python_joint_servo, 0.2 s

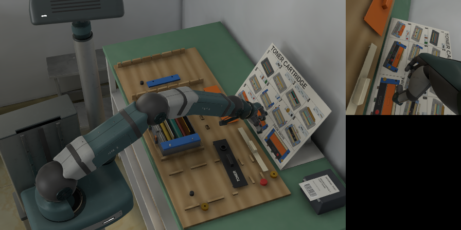R joints -97 64 58 7 -52, -14 799 96, 43 44 -79, -71 70 0, 29, tips 16 16 107, 16 78 108, 6 44 74. Torso joints 674. Base. Camera 928 -68 1386, -63 32 -71, 45 89 0
arm.servo_j([-1.685, 1.124, 1.013, 0.117, -0.906])
arm.gripper.move(0.029)
arm.move_thumb(0.016, 0.016, 0.107)
arm.move_index(0.016, 0.078, 0.108)
arm.move_middle(0.006, 0.044, 0.074)
torso.move(0.674)
base.move(0.000, 0.000, 0.000)

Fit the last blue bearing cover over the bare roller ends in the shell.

arm.servo_j([-1.686, 1.123, 1.015, 0.117, -0.906])
arm.move_middle(0.006, 0.043, 0.075)
base.move(0.000, 0.000, 0.096)
